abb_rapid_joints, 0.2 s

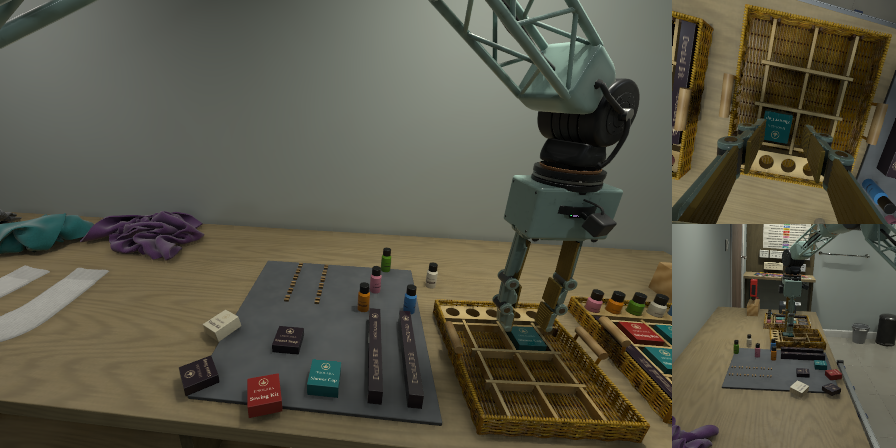R joints 60 56 65 0 60 113, 519 -862 76, -1 0 -100, -11 99 0, 57. Torso joints 59. Base. Camera 7 -571 442, 92 9 -39, 10 -99 2
MoveAbsJ [60.3,55.9,64.6,-0.3,59.7,113.4], vmax, fine, tool0;
g_MoveTo 57.3;
Set_torso [59.4];
Set_base [0.0,0.0,0.0];

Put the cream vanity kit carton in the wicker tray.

MoveAbsJ [58.9,52.2,69.8,-0.8,60.0,104.1], vmax, fine, tool0;
g_MoveTo 61.1;
